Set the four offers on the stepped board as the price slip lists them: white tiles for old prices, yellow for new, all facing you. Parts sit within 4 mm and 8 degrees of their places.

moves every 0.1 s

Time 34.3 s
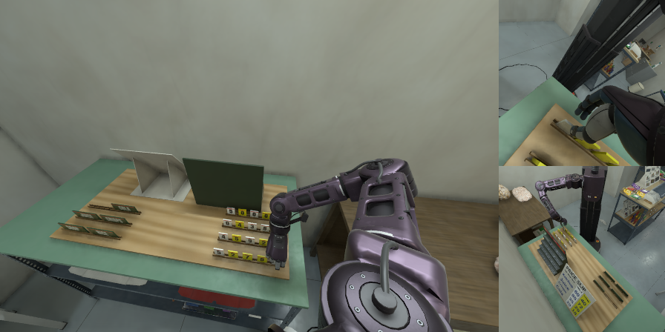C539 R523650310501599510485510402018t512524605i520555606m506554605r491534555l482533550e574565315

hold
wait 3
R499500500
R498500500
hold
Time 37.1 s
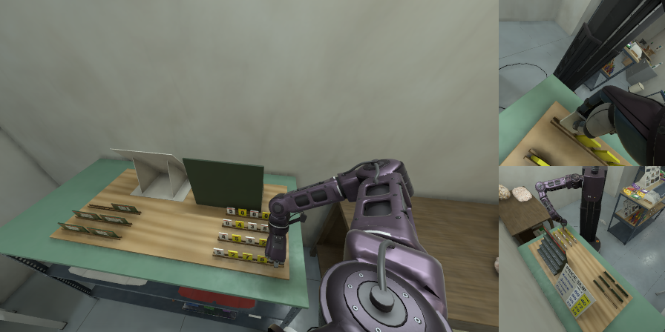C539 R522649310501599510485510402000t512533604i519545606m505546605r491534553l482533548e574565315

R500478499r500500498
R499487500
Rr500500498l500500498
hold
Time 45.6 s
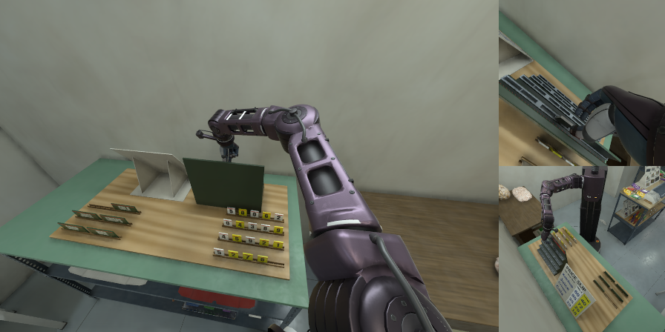C539 R474604383495596472517529594017t513525605i520554605m505554606r492533555l482533550e526540330

R524446497502474505500
R527458486502468504500
R527475475501464502500e550495490
R525491466500463499500e547501489
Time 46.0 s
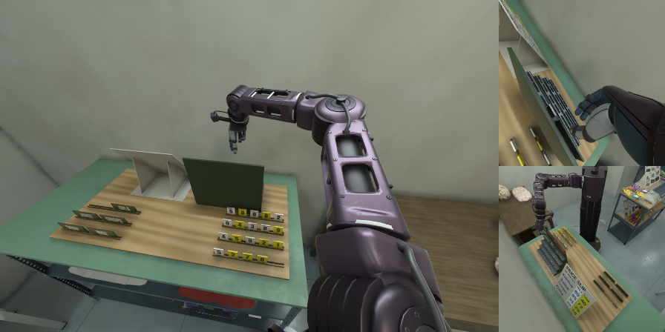C539 R485585379501596474475526593017t513525605i520554605m505554606r492534555l482533550e544535327

R523505461500463498500e543508489
R522514458500463497500
R522521459500463497500
R521525460499463497500
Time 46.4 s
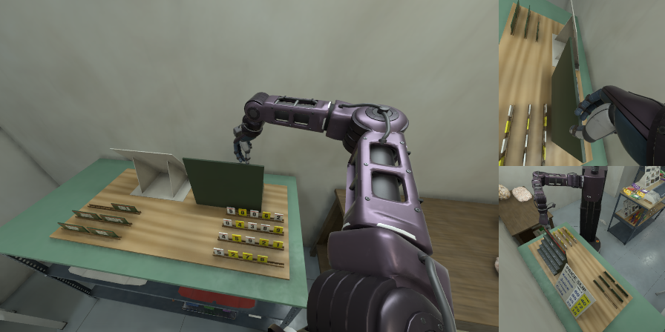C539 R495589365517596480434526570017t513525605i520554605m505554606r492534555l482533550e560540322

R521529464499464497500t500499500i500501501m500501500
R520532467498464497500
R520534472498463497500
R519535476498463497500
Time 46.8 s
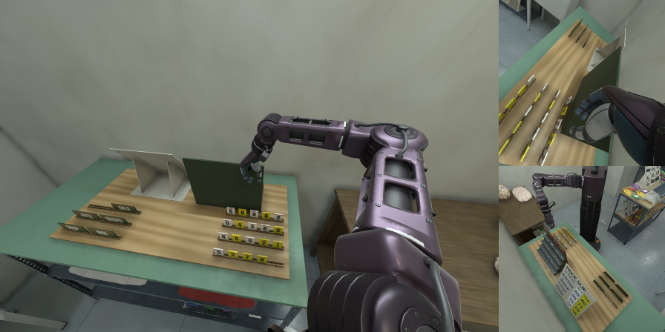C539 R503601352528595490410530530018t513524605i520555606m505554606r492534555l482533550e569547318

R519536480499463496500e509510495
R518535484499464495500e504506498
R517534488499464495500
R516533492500464495500
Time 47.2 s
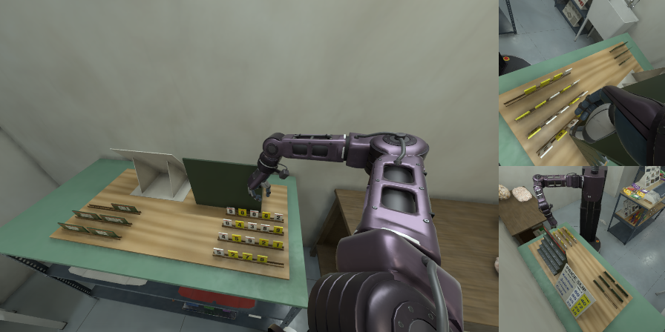C539 R511615347535594505408535484018t513524605i520555606m505555606r492534555l482533550e571551317

R514532495501463495500
R513530499503463495500
R512529502504464495500
R511528504505464495500
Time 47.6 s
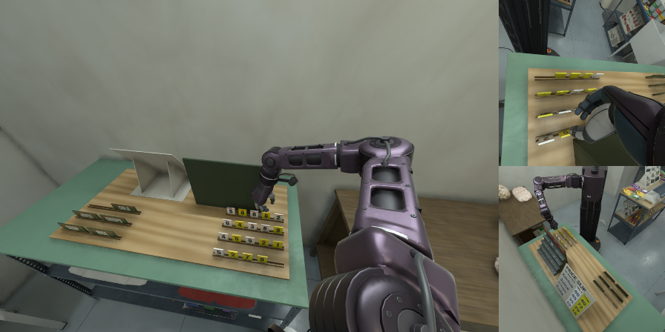C539 R516627347534591525429542444018t513524605i520555606m505555606r492534555l482533550e569554319

R510527506506464495500
R510527509506464496500
R509526510507466497500
R508525510507469498500
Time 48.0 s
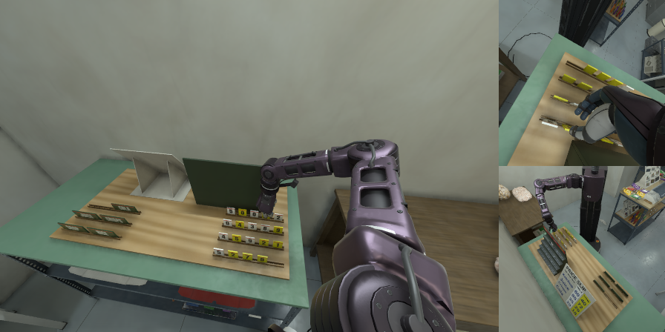C539 R520638351522586546464550421018t513524605i520555606m505555606r492534555l482533550e566557321

R506523508506475499500
R504521506504482499500e497512501
R502516503502489500500
R500508501501495500500
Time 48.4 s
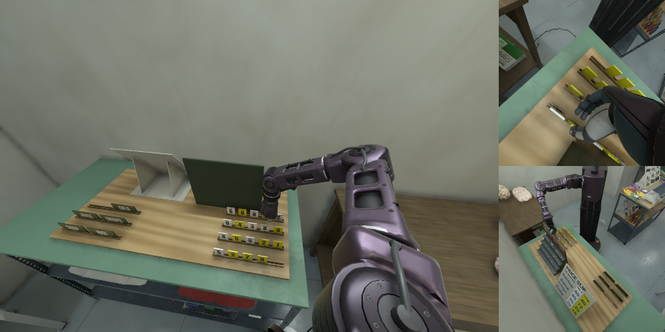C539 R522646354509583555487555418018t513524605i520555606m505555606r492534555l482533550e565560322

hold
hold
hold
R500500499 B503503500
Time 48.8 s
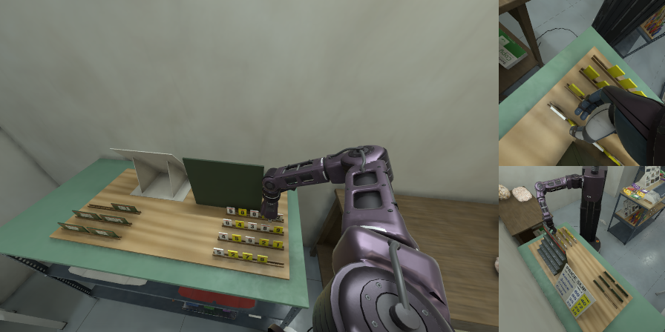C539 R522647354508583555488556418018t513524605i520555606m505555606r492534555l482533550e564561322

B511511499
B521522499
B528529498
B529531498
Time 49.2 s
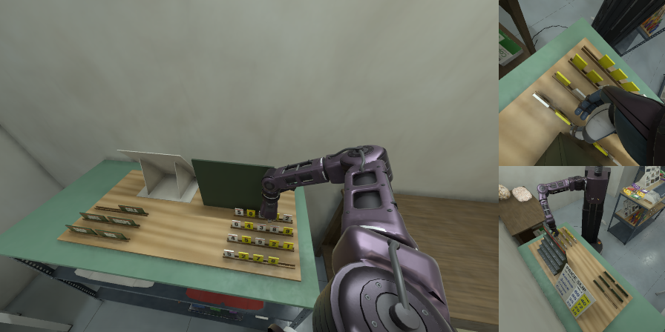C539 R521647354508583555488556418018t513524605i520555606m505555606r492534555l482533550e566561322

B524525499
B513513500
hold
hold
